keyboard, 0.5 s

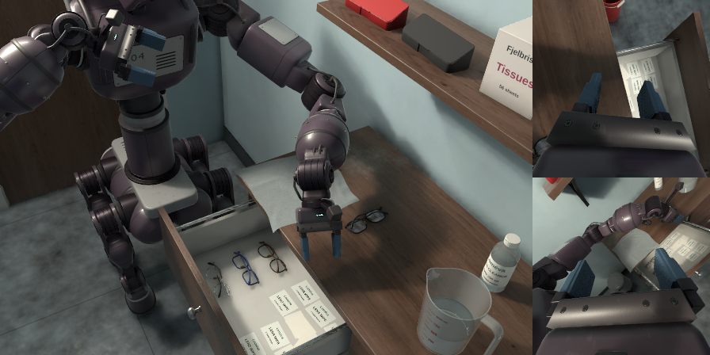R -234 571 1008, 92 38 2, -9 27 -96, 94. L 130 913 767, 9 74 -67, -99 2 -11, 57. Camera 1826, 1 67 74, 100 -1 0

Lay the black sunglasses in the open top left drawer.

L> d34 r4 w43 i2 e19
